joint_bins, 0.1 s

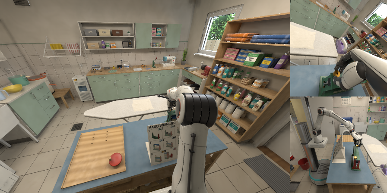R joints 21 23 95 -28 31 22, 703 -255 205, 0 0 -100, 82 -58 0, 21, tips 22 46 176, 34 89 177, 9 88 177, -15 61 80, -31 60 72. Torso joints 587. Base. Camera 29 137 816, 83 -18 -53, -21 -98 0

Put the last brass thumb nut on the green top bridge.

128 128 128 128 128 128 13 128 128 128 128 128 128 128 128 128 128 128 128 128 128 128 128 128 128 128
